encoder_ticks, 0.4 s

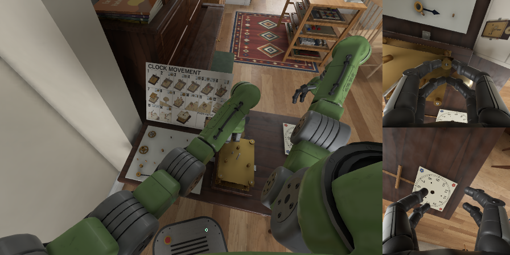R joints 46 29 64 17 55 -141 9, 461 -594 204, 0 0 -100, 100 0 0, 69, tips 18 -43 146, 18 43 147, -18 43 147, -18 -43 147. L joints -52 44 19 42 48 -131 -95, 443 -268 113, 0 0 -100, 97 -25 0, 16, tips 19 16 146, 18 -16 146, -18 -6 143, -18 6 143. Torso joints 688. Base. Camera 103 -20 743, 55 -12 -82, -21 -98 0
2573,2373,2773,2246,2675,439,2149,69,18,-43,146,18,43,147,-18,43,147,-18,-43,147,1456,2546,2260,2521,2589,559,967,16,19,16,146,18,-16,146,-18,-6,143,-18,6,143,688,0,0,2048

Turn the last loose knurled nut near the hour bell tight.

2572,2373,2773,2246,2674,440,2149,69,18,-43,146,18,43,147,-18,43,147,-18,-44,147,1453,2505,2253,2612,2641,484,429,1,19,8,143,18,-5,143,-18,-6,143,-18,7,143,688,0,0,2048
